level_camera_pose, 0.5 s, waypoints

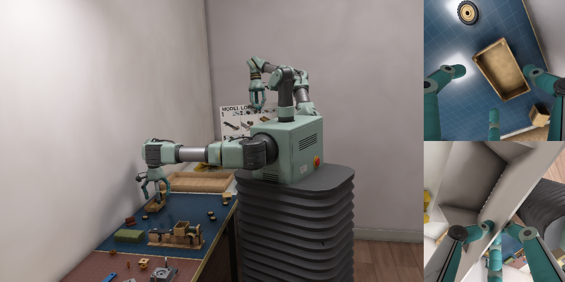R 229 311 2054, 0 97 -26, 1 -26 -97, 0, tips 0 -8 146, 5 5 146, -5 5 146. L -304 643 1673, 0 100 -1, -96 0 29, 94, tips 0 55 147, 47 -27 147, -47 -27 147. Base. Camera 704, -2 23 97, 100 8 0
R557578763500597474501474403000t500500500i500500500m500500500 L424661668500600499404500529094t500500500i500500500m500500500 B500500500

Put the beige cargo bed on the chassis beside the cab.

R557577763500597474501474403027t500523484i473482475m526483477 L423662669500600500404500528095t500501500m499500500
